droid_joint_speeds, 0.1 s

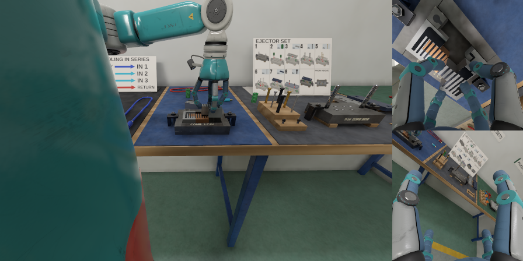R joints 19 43 36 131 -79 90 -98, 369 -309 329, 53 78 -33, 82 -58 -5, 126, tips 0 -73 123, 72 0 123, 0 72 123, -72 0 123. L joints 29 72 -27 118 -102 97 103, 374 385 76, -1 0 -100, 51 86 0, 54, tips 0 32 123, 35 0 123, 0 -35 123, -13 0 123. Torso joints 463. Base. Head 58 32. Camera 124 76 228, 45 72 -53, 85 -53 0

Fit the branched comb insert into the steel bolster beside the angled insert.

[0.00, 0.00, 0.00, -0.01, 0.00, 0.00, -0.01, 0.00, 0.000, 0.000, 0.000, 0.000, 0.000, 0.000, 0.000, 0.000, 0.000, 0.000, 0.000, 0.000, 0.00, -0.01, 0.00, 0.00, 0.00, 0.01, 0.00, 0.69, 0.000, 0.000, 0.000, 0.001, 0.010, -0.011, 0.000, 0.000, 0.000, -0.003, 0.010, -0.003, 0.000, 0.000, 0.000, 0.00, 0.00, 0.00]
